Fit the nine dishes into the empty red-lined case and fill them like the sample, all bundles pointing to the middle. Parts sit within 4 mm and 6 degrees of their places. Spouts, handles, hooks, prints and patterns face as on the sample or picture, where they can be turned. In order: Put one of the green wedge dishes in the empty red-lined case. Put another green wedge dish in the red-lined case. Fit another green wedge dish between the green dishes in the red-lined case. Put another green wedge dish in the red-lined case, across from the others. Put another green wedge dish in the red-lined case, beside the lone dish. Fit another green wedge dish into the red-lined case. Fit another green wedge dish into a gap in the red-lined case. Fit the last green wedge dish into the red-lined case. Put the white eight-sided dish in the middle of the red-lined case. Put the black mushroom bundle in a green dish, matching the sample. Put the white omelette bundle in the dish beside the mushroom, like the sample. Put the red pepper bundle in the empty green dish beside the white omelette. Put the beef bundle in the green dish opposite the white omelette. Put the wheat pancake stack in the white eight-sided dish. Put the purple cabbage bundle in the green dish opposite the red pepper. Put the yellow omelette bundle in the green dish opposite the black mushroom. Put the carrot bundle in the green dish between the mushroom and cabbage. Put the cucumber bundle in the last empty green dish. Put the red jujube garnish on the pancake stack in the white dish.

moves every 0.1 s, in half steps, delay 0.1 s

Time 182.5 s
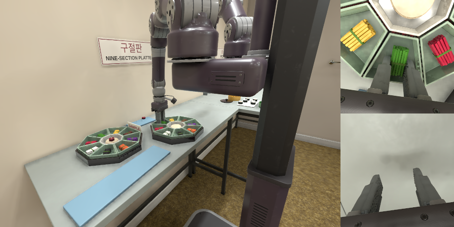C520 R558558512500600500447500415055e560433497 L481589459500600500447500415025e489467433

L502506498
hold
hold
L500498498500500500507
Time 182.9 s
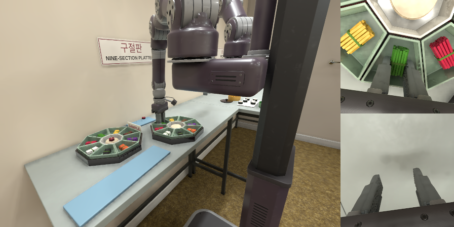C520 R558558512500600500447500415055e560433497 L481590459500600500447500415025e489468433

hold
L499496496
L501486496
L500472498
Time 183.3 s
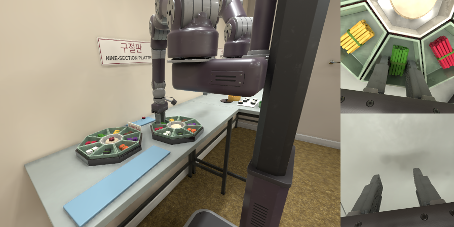C520 R558558512500600500447500415055e560433497 L481589459500600500447500415032e489467433

L496464503
L491462508
L474464525500498500500
L457470543
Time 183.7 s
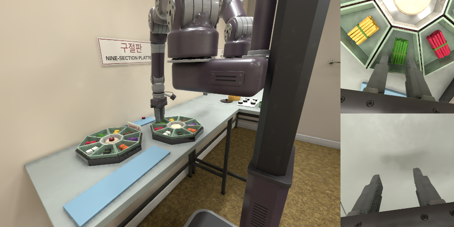C520 R558558512500600500447500415055e560433497 L478581462500600500447500415032e488461432

L442484560500496500500
L432496570502496502500
L429504573506496509500
L429508573509496517500
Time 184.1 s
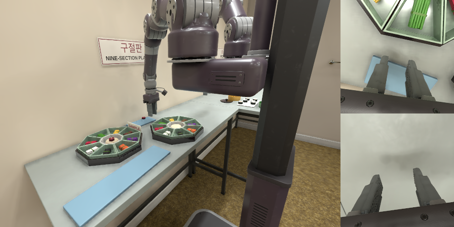C520 R558558512500600500447500415055e560432497 L464580478498600501449500414032e483471433

L437510565512496522500
L449508553515498524500
L464506535511498516500
L479504520
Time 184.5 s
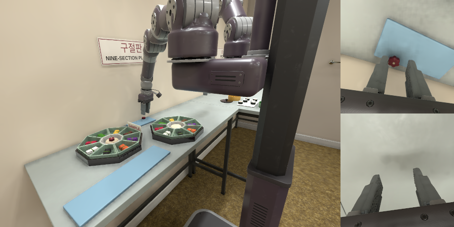C520 R558558512500600500447500415055e560432497 L452582489484598508451500413032e482482433

L491502508503500504500
hold
hold
hold
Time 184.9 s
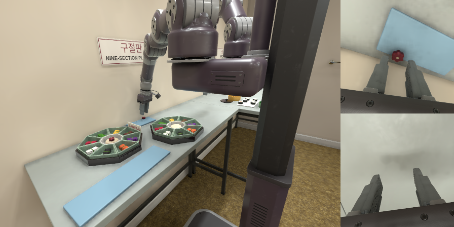C520 R558558512500600500447500415055e560432497 L451582491483598509452500413032e482485433

hold
L496500499503496504500
L490504500503494506500
L492508500503496506500
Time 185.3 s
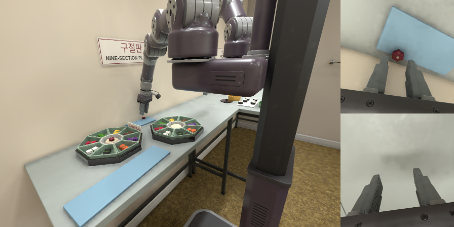C520 R558558512500600500447500415055e560432497 L450583491480598510453500411032e482486433

L495512497503498504500
L499524496
L499534496
L500526498
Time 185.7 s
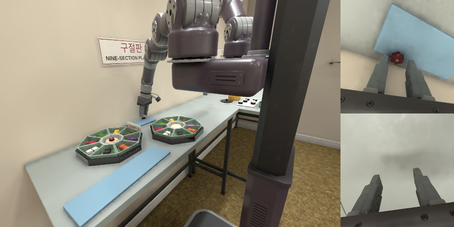C520 R558558512500600500447500415055e560432497 L449589491479597510454500411032e483492432

L500512498
hold
hold
hold
hold
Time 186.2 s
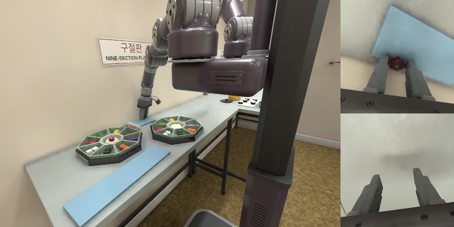C520 R558558512500600500447500415055e560432497 L449590491479597511454500411032e483495432

L501498496500500500497
L501498496500500500496
hold
L502498498500500500497
hold
